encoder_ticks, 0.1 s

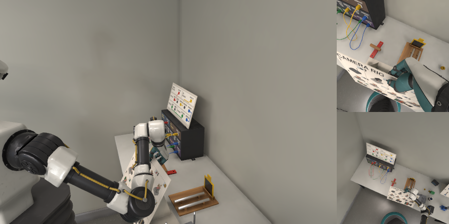R joints 16 48 117 56 -103 83, 445 -349 244, -3 60 -80, 59 -64 -50, 0, tips 17 38 124, 26 50 125, 5 50 125, -12 50 122, -27 50 109. Torso joints 457. Base. Camera -415 -717 824, 90 29 -33, 30 -95 -2
2233,2597,3379,2680,882,2987,0,17,38,124,26,50,125,5,50,125,-12,50,122,-27,50,109,457,0,0,2048

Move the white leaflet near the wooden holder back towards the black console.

2240,2605,3387,2691,874,2998,0,18,64,111,20,36,119,5,43,122,-12,48,120,-27,49,109,457,0,0,2048
